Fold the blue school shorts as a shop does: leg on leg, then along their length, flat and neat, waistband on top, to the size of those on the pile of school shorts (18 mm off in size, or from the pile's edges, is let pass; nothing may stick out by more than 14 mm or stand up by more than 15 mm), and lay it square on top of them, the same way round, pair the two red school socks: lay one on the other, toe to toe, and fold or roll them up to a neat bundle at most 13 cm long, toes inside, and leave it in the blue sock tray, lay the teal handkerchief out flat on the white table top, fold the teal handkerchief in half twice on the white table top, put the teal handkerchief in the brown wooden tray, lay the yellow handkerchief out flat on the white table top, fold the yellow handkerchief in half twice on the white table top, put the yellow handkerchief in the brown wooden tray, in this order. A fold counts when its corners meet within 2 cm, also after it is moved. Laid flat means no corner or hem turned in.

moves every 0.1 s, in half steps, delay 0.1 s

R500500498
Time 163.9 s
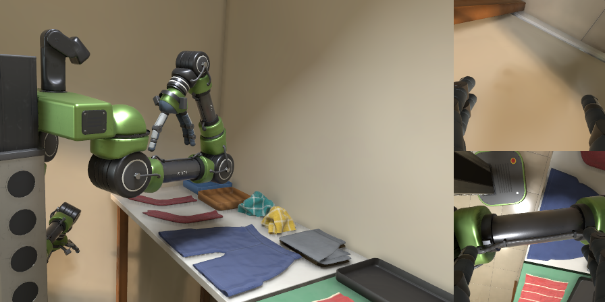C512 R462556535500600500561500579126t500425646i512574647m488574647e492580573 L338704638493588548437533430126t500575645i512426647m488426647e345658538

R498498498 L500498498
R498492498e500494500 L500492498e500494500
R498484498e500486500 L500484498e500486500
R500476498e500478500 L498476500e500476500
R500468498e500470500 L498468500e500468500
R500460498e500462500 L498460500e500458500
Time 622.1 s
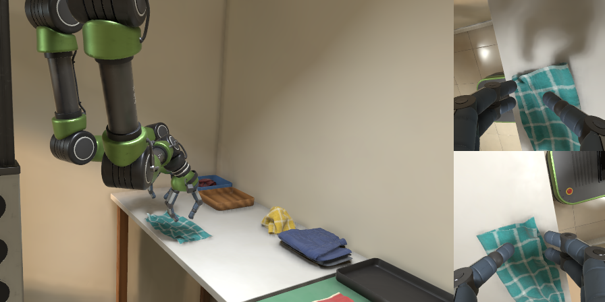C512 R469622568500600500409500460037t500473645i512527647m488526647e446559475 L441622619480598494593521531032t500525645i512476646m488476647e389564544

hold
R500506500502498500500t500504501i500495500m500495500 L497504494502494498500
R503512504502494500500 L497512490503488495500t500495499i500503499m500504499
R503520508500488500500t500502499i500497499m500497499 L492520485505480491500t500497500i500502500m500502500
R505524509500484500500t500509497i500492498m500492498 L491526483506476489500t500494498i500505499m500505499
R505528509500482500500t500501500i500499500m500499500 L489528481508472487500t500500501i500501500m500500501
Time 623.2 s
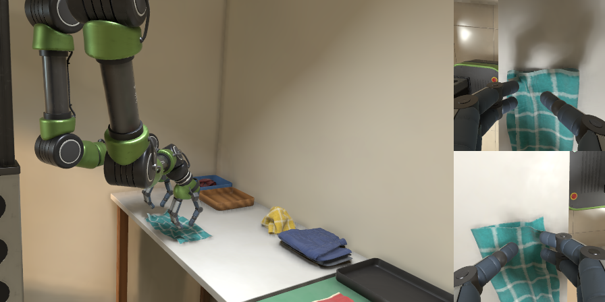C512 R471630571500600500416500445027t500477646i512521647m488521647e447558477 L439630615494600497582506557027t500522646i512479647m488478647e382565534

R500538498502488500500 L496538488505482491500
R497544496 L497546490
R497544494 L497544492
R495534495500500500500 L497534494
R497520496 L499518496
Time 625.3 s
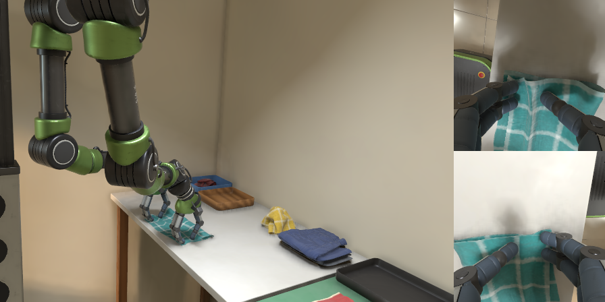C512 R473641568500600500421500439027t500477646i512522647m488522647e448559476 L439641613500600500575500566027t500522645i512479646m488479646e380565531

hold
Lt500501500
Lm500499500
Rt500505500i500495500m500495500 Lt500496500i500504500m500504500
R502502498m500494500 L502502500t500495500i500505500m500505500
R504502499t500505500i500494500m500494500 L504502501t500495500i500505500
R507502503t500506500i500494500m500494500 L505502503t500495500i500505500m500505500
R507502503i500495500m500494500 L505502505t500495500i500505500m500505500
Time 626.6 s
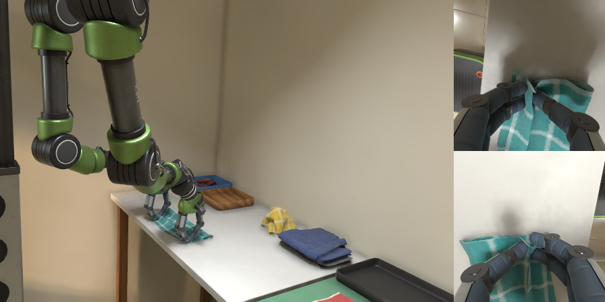C512 R475641570500600500421500439002t500490646i512508647m488509648e449558478 L441641615500600500575500567003t500510645i512490647m488489647e381565533

Rt500506499i500494499m500495499 Lt500495500i500505500m500505500
Rt500503499i500498499m500496499 Lt500494500i500505500m500506500
Rt500512494i500490495m500489495 Lt500499499i500506499m500507499
Rt500520489i500484492m500482492 Lt500496499i500503499m500503499
Rt500524485i500480489m500478489 Lt500486493i500511495m500511495
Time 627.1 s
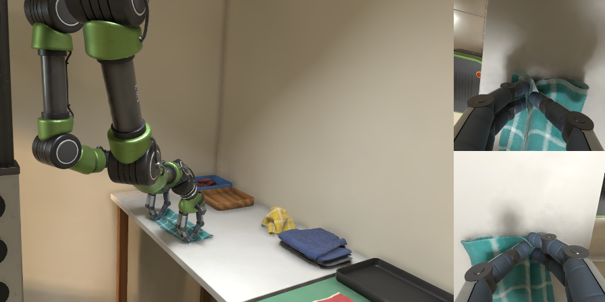C512 R475641570500600500421500439000t500494646i512505647m488509648e449558478 L441640615500600500575500567000t500508647i512493648m488493648e381565533

Rt500523486 Lt500477487i500517491m500517491
Ri500481490 Lt500472482i500523488m500522488
Rt500522487 Lt500473483
Li500522489
hold
Rt500520488i500483491m500481490 Lt500476486i500520490m500519490
R497502492t500508495i500494496m500492495 L495502497t500489493i500508495m500508495
R495502491t500491499i500510499m500507498 L493502493t500508499i500492499m500492499
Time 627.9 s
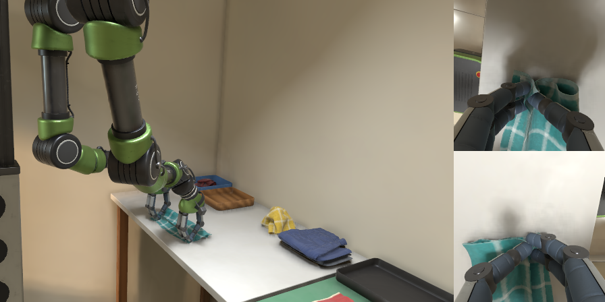C512 R475641570500600500421500439000t500495645i512504647m488508647e449558478 L441641615500600500575500567000t500506645i512493647m488494647e381565533

R492502489t500482501i500515500m500514500 L491502491t500517500i500485500m500484500
R490500489t500480502i500519501m500516501 L488500490t500519501i500483501m500483501
R491498491t500485502i500512501m500514501 L488500490t500516501i500485501m500485501
R491500491t500490501m500510501 L490502489t500511501i500488501m500489501
R491500491i500501500m500507500 L490502489m500492501
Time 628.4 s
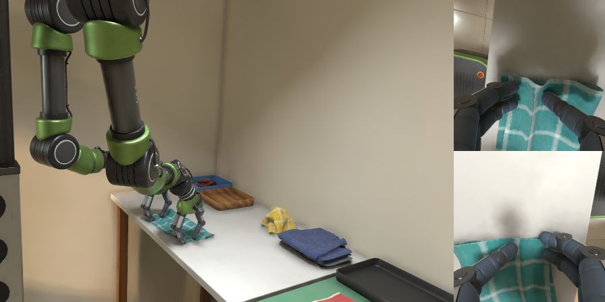C512 R474641569500600500421500439030t500476645i512522647m488523646e448559477 L439641614500600500575500566031t500526645i512478646m488477646e380565532

R491500493m500505500 L493502491t500499500i500499500m500499500
Rt500505499i500496499m500496499 Lt500487497i500509498m500509498
Rt500514497i500491498m500488498 Lt500478493i500517496m500517496
Rt500522493i500486496m500482496 Lt500476490i500520494m500519494
Rt500519493i500487496m500485496 Lt500485494i500513496m500513496
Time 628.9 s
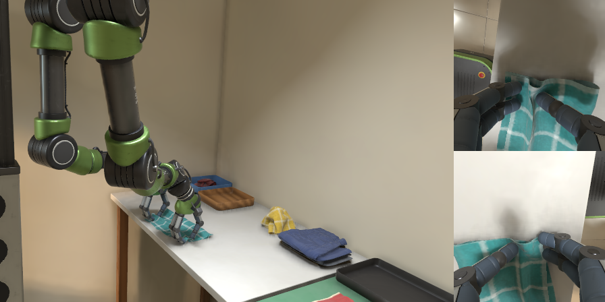C512 R473641568500600500421500439021t500481644i512517645m488520645e448559475 L438641613500600500575500566010t500513641i512486644m488486644e379565530

Rt500509497i500492498m500491498 Lt500498501i500504500m500504500
Rt500499502i500498501m500498501 Lt500505504i500499502m500499502
Rt500495504i500502502m500502502 Lt500506505i500497503m500497503
Rt500495504m500503502 Lt500506504
Lm500497502
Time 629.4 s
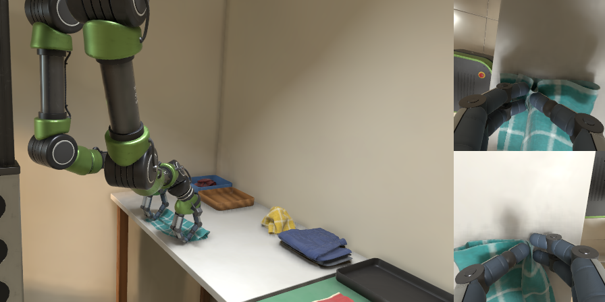C512 R472641568500600500421500439003t500490642i512509644m488511644e448559475 L438641613500600500575500566003t500510642i512490644m488490644e379565530

Rt500497501i500502501m500502501 Lt500503501i500498501
Rt500498501 Lt500502501
Rm500501501 Lt500502501i500498501m500498501
Rt500499501i500501501 Lt500502501
Rt500499501 Li500498501
Lt500502501
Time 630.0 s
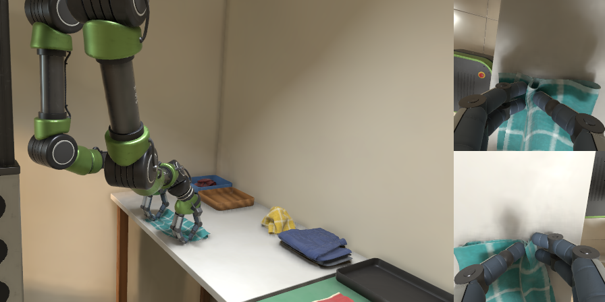C512 R472641568500600500421500439010t500486645i512512646m488514646e448559475 L438641613500600500575500566008t500514644i512489645m488489645e379565530

hold
Rt500499500m500501500 L497500496t500503501i500498501m500498501
R497500496t500493501i500506501m500506501 Lt500507501i500492501m500492501
R497500494t500486501i500515501m500513501 L495500495t500515501i500484501m500485501
R495500495t500483500i500518500m500516500 Lt500517501i500482501m500482501
R495500493t500485500i500514500 L495500495t500515501i500484501m500484501
R495500495t500488500 L495500495t500511500i500487500m500487500
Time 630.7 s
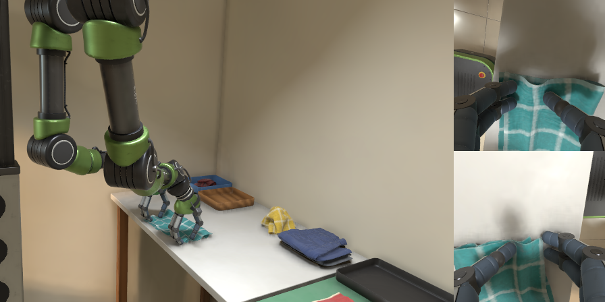C512 R472641567500600500421500439038t500472645i512527647m488527647e448559475 L438641612500600500575500566036t500528645i512474646m488475646e379565530

R495500495t500492500 L495502493t500507500i500491500m500489500
R495498495 Li500493500
R495498495 L495500495t500500499i500499500m500499500
Rt500499500 Lt500492499i500506500m500506500
Rt500503500 L497500496t500485497i500512499m500513499
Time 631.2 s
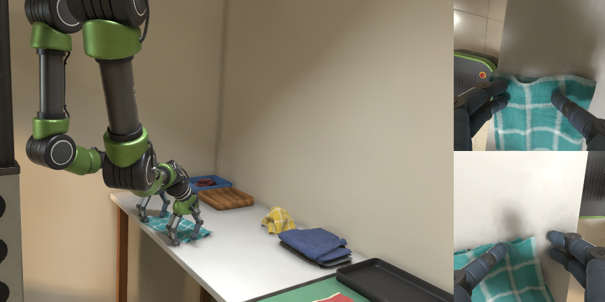C512 R471641567500600500421500439052t500463645i512531647m488531646e447560474 L437641612500600500575500566052t500535645i512466646m488466646e379565529

Rt500504500 Lt500480495i500516497m500517497
Rt500504500 Lt500486497
Lt500507503i500497502m500496502
Lt500516504i500488503m500487503
hold
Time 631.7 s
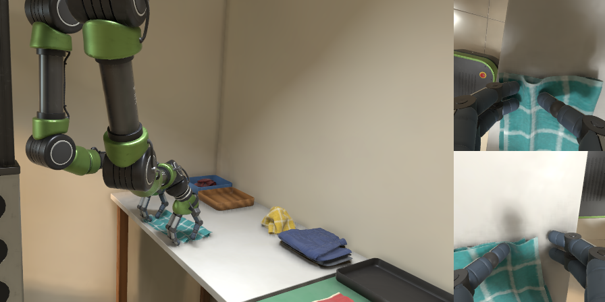C512 R471641567500600500421500439048t500467645i512531647m488531646e447560474 L437641612500600500575500566027t500522644i512478645m488479645e378565529

Li500491501m500490501
Li500494500m500493500
Li500495500m500494500
hold
Li500498501
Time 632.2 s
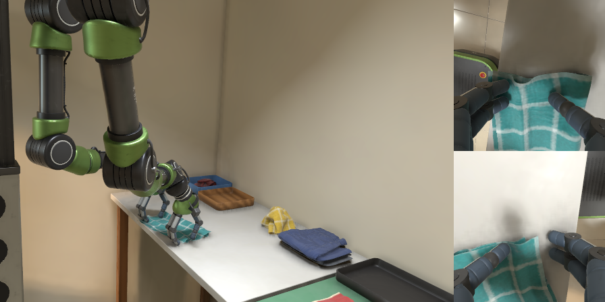C512 R471641567500600500421500439048t500467645i512531647m488531646e447560474 L437641612500600500575500566049t500532645i512467646m488467646e379565529

R500496498 L499498496
R500484498 L499486496m500499501
R499468496 L499470496i500500501m500500501
R499456496502504500500 L500456498502508500500i500501500m500502500
R499452496504510499500 L500452500500518500500i500502500m500503500
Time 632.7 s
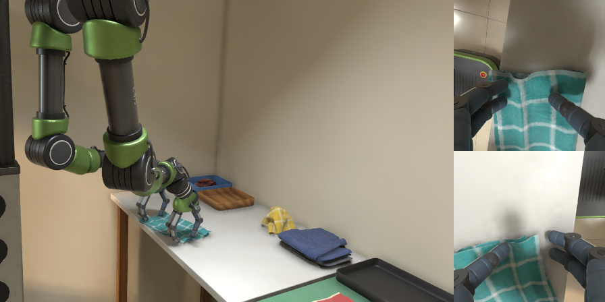C512 R471638567500600500421500439048t500467645i512531647m488532646e447560473 L437638611500600500575500566050t500532645i512466647m488465647e378565529

R499462496506516499500 L502460502500528500500i500502499
R499472496508522499500 L507470503500536500500
R500480498510524498500 L509476505500542500500
R500482498510524500500 L511478508500544500500
R497482496510524500500 L514478510500544500500
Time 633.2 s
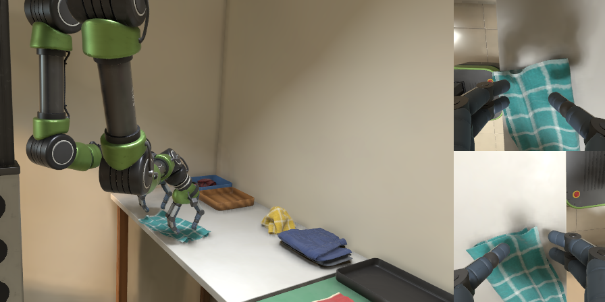C512 R471631567501600506413504450048t500467645i512531647m488532646e446561470 L438631612500600500588500547048t500533645i512468646m488468647e379565529

R497480494508526501500 L518478509500544500500
R497478494510526498500 L520476513500544500500
R499478496510526498500 L522474515500544500500
R499478496510524498500 L525472516500544500500
R499478496508524501500 L527472516500544500500
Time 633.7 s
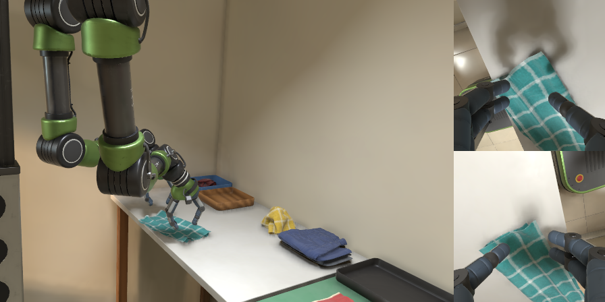C512 R471627566503599512406507468048t500467645i512531647m488532646e445561468 L442626615500600501599500516048t500533645i512468646m488468647e383565536

R499476496508524501500 L527472518500544500500
R497476494510524500500 L529470520500542500500
R497476494510526498500 L532470522500542500500
R497474494510526498500 L534468521498544500500
R499474494508526499500 L534468521500544500500
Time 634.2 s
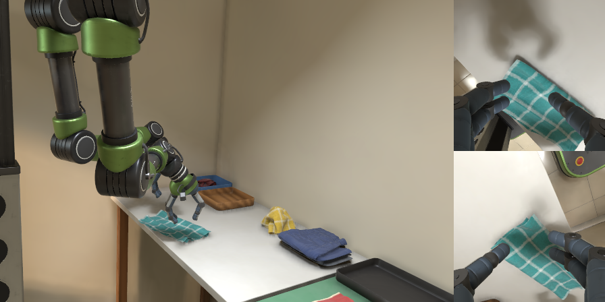C512 R471622566506598519401509486048t500467645i512531647m488532646e445562467 L449620620500600501599500484048t500533645i512468646m488468647e388564546

R499474496508524501500 L532468523500542500500
R499478496508520499500 L527472518500536500500
R497482496506516499500 L520476515500528500500
R497488496 L513484506
R499494496502504500500 L506492501500508500500
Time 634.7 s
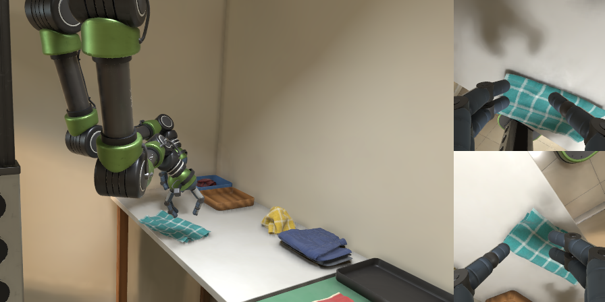C512 R471617566510597523400509502048t500467645i512531647m488532646e444562467 L455615625500600501590500457048t500533645i512468646m488468647e395561556

hold
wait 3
R499498496
L499498496 B500501500
R499498494 L499498494 B500502499
R501498492 L501498492 B501503499
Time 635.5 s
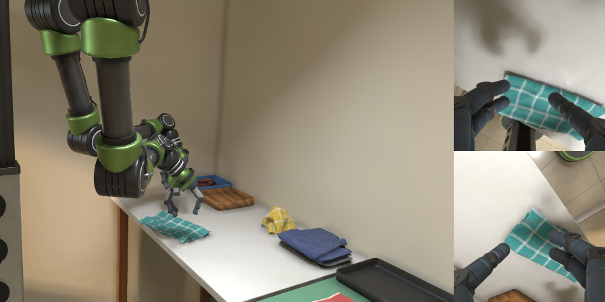C512 R471617566510597523400509503048t500467645i512531647m488532646e444562467 L455614625500600500590500456048t500533645i512468646m488468647e396561558

R501500492 L501498492 B501504499
R502500490 L500498490 B501505499
R502500490 L500498488500498500500 B500505499
R502498488 L500498486 B501505499
R504496485500498500500 L502498484 B501506498
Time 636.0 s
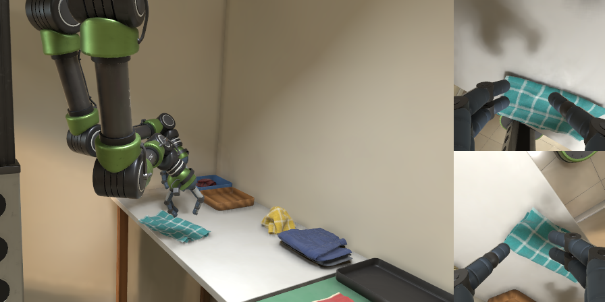C512 R471617566510597523401509504048t500467645i512531647m488532646e443562467 L455614625500600500590500455048t500533645i512468646m488468647e395561559

R506498483 L504498483 B501508498
R506500483 L504498483 B501509498
R503500481 L501498482 B502509498
R505498481 L501500480 B502509497
R507498479500498500500 L505500477500498500500 B502510497
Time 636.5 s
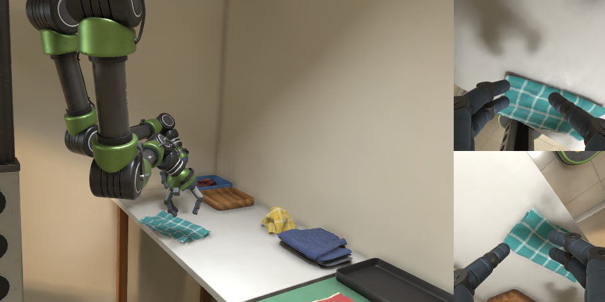C512 R470617566510597523400509503048t500467645i512531647m488532646e442563467 L455614625500600500590500455048t500533645i512468646m488468647e393562560

R507498477 L504498475 B502511497
R506498475 L504496475 B502512497
R506500475 L502498475500498500500 B502512497
R506500475500498500500 L504498475 B502512497
R506500475 L504500473 B502513497
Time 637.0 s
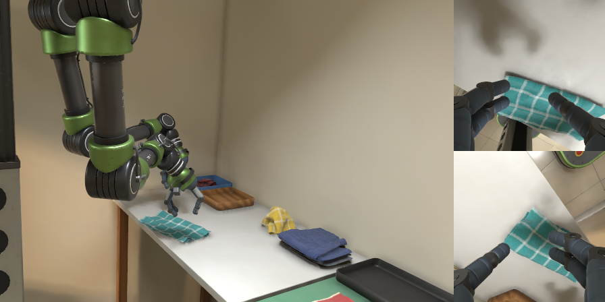C512 R471617566510597523400509504048t500467645i512531647m488532646e439564468 L455614625500600500589500455048t500533645i512468646m488468647e390563562

R508500472 L506498471500498500500 B502514496
R510498472 L505498469 B502515496
R510498470500498500500 L503498469 B503515496
R509498468 L505500469 B503515496
R509498468 L505498469500498498500 B503515496
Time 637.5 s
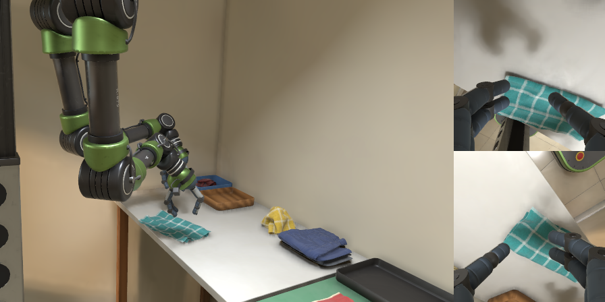C512 R470617566510597523400509504048t500467645i512531647m488532646e436565468 L455614625500600500590500455048t500533645i512468646m488468647e386564565

R509500466500498500500 L505498467 B502516496
R509498468 L505498465500498500500 B502517496
R509500466 L505498465500498500500 B503517496
R509498468502498500500 L505500465 B503517496
R511500466 L507500465500498500500 B503517496
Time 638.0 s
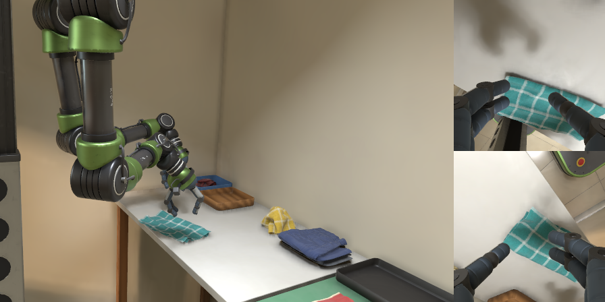C512 R470617566510597523400509504048t500467645i512531647m488532646e431565469 L455614625500600500589500455048t500533645i512468646m488468647e382564569

R511500466500498500500 L509498464500498500500 B503518495
R511500464500498500500 L506498463 B503518495
R509498464 L505498465500498500500 B503518495
R509498464500498500500 L505498465 B503518495
R511498464500496498500 L504498463500498500500 B503518495
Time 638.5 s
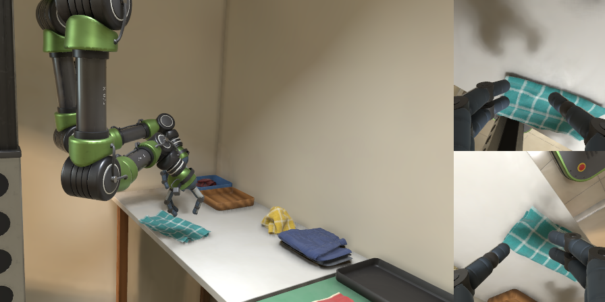C512 R470617566509597523400509504048t500467645i512531647m488532646e426565470 L455614626500600500589500455048t500533645i512468646m488468647e377565574

R511500464 L504500463500496500500 B503518496
R511500464 L506500463 B503518496
R511500464500498500500 L506498463 B503518495
R511500464 L506500463500498498500 B503518495
R511498466500498500500 L505498465 B503518495
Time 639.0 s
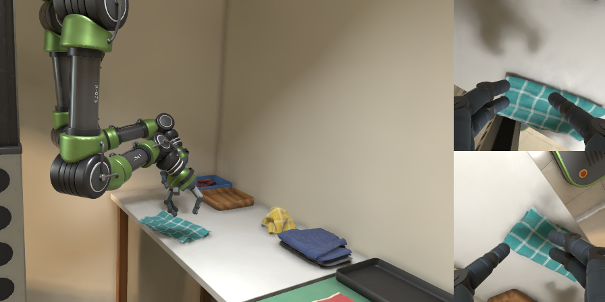C512 R470617566510597523400509504048t500467645i512531647m488532646e419565472 L455614626500600500589500455048t500533645i512468646m488468647e372565580

R509498466 L505498465500498500500 B503518496
R509498466500498500500 L505498465500498500500 B503518495
R509500466 L505500465 B503517496
R509500466500498500500 L505500465500498500500 B503517495
R509500466 L505498465500498500500 B503517496
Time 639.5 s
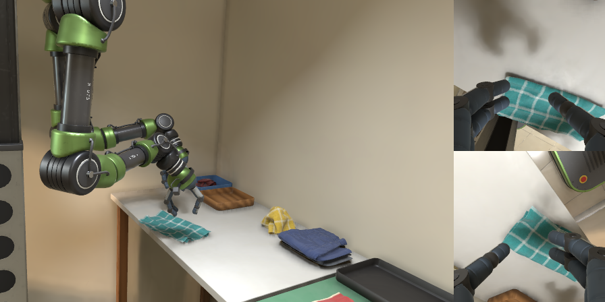C512 R470617566509597523400509504048t500467645i512531647m488532646e412564475 L455614626500600500589500455048t500533645i512468646m488468647e367565587

R509498466500498500500 L507498467 B503517496
R509500468500498500500 L505498467500498500500 B503516496
R509498468 L505500469 B503516496
R509500468500498498500 L503500467500498498500 B503516496
R508498471500498498500 L503498469 B503515496
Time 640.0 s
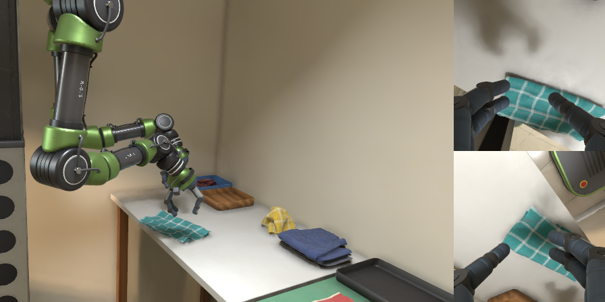C512 R470617566509597523400509504048t500467645i512531647m488532646e405563479 L455614626500600500589501455048t500533645i512468646m488468647e363565595

R508500472 L503498469500498500500 B502514496
R506500471500498500500 L506498471500498500500 B502514496
R508500472 L504498471500498500500 B502514496
R506498475500498500500 L502498473 B502513497
R507498477 L503500477500498500500 B502512497
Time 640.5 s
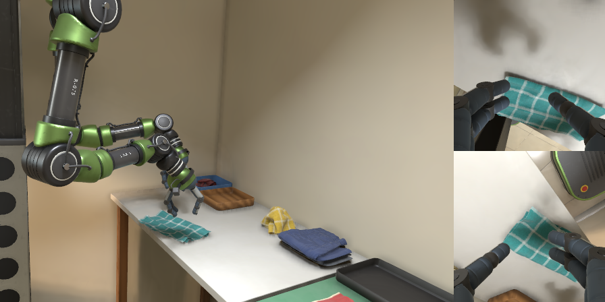C512 R470617566510597523400509504048t500467645i512531647m488532646e398562483 L455614625500600500589500455048t500533645i512468646m488468647e360565602

R504498475500498500500 L503500477 B502512497
R507500477 L503500477 B502512497
R507500479 L503498477 B502511497
R505498481 L501498480500498500500 B502510497
R503498481500498500500 L501498480 B502509498
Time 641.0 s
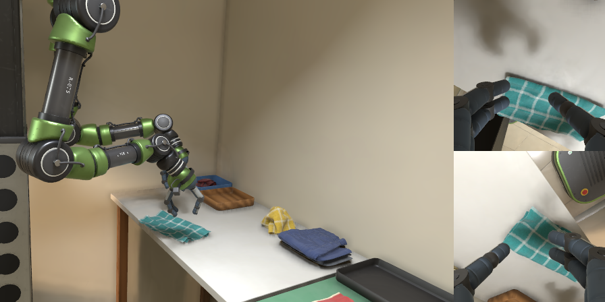C512 R470617566510597523400509504048t500467645i512531647m488532646e392561488 L455614626500600500589500455048t500533645i512468646m488468647e358565608

R503498481 L501500482 B501508498
R504500483 L502500484 B501508498
R504500485 L502498484 B501507498
R502500488 L500498486 B501506498
R502498490 L500498490500498498500 B501505499
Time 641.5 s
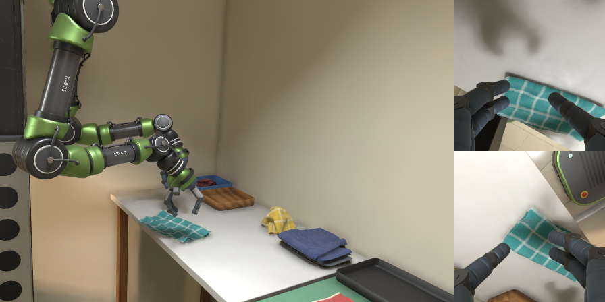C512 R470617566509597523400509504048t500467645i512531647m488532646e388560492 L455614626500600500589501455048t500533645i512468646m488468647e357565612

R502498490 L500500490 B501505499
R500498490 L500498490 B501504499
R499500492 L501498492 B501503499
R499500494 L499498494 B500503499
hold
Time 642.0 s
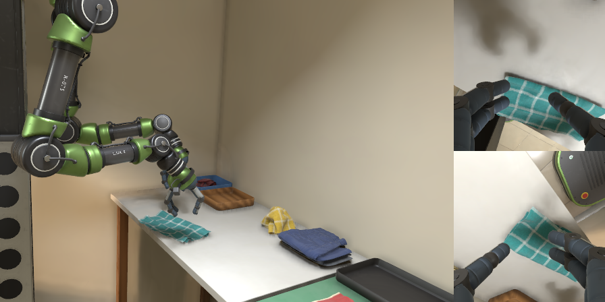C512 R470617566510597523400509504048t500467645i512531647m488532646e386560494 L455614625500600500589500455048t500533645i512468646m488468647e356565614

hold
R498498498 L498498498
hold
hold
hold
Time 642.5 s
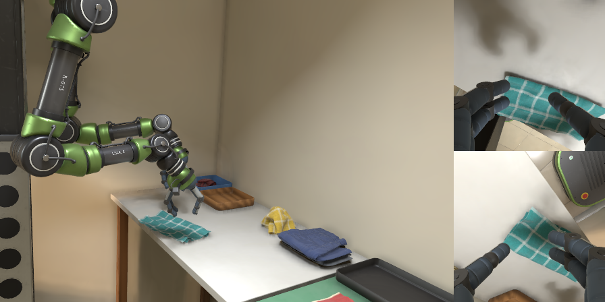C512 R470617566510597523400509504048t500467645i512531647m488532646e385560494 L455614625500600500589500455048t500533645i512468646m488468647e355565615

hold
R491502507502506502500t500505500i500495500m500495500 L501504494498502502500t500496500i500505500m500506499
R484506515505514503500 L506508485498506502500
R474512526507524505500t500505500i500495500m500495500 L510514474497510505500t500496500m500505500
R469516535507530505500t500505500i500496500m500496500 L515520465495512507500t500496500i500504500m500504500
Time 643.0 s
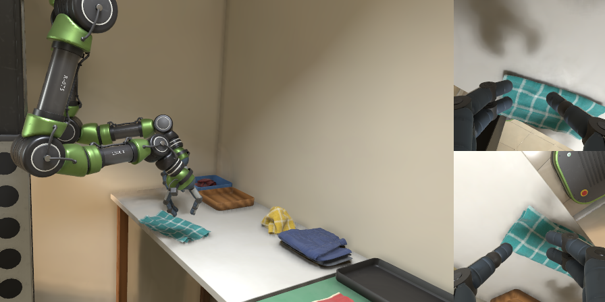C512 R469617567510597524401507509040t500471645i512528647m488528646e386560494 L456615624499600500588500453040t500529645i512472646m488473646e356565615

R464518540509536507500t500506499i500495499m500496499 L518522461493512509500t500498500i500502500m500501500
R464518542509538507500t500502500i500498500m500498500 L520524459491514509500t500490497i500508498m500508498
R462518542511538508500t500506499i500495499m500496500 L518524459491514509500t500497500i500502500m500502500
R460518542511538508500t500499500i500501500m500500501 L518524459493514509500t500491498i500507499m500508499
R460518542511538508500i500501500 L518524459493514509500t500503502i500498501m500498501
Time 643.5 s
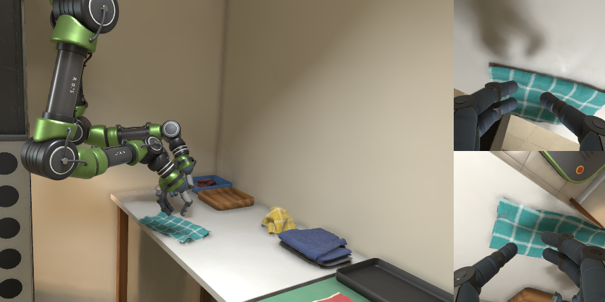C512 R462621576512595528407501535028t500478645i512522646m488523646e394561493 L460620615492600495583504445027t500522644i512477646m488478646e363565616

R460518542509538509500 L518524459493514509500i500498501
R460520542509538509500t500499501 L518522459491514507500
R462518542509536509500 L518522461493514507500
R467516535509530507500 L515518465493512507500t500501500
R474512526507524505500 L510514474
